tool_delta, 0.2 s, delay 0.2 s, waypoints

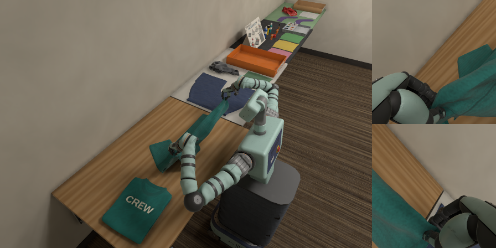R 285 1051 1394, 0 100 0, -83 0 56, 0, tips 15 38 102, 19 48 105, 7 47 105. L -63 1050 876, 0 100 0, 83 0 -56, 0, tips 15 -36 102, 18 -49 105, 5 -47 104. Base. Camera 1302, 0 68 73, 100 0 0

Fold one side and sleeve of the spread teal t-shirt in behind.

R500501491500500499500t504531479i497473485m498488493 L501500491500500499500t503469480i498525486m499511494 B501501499
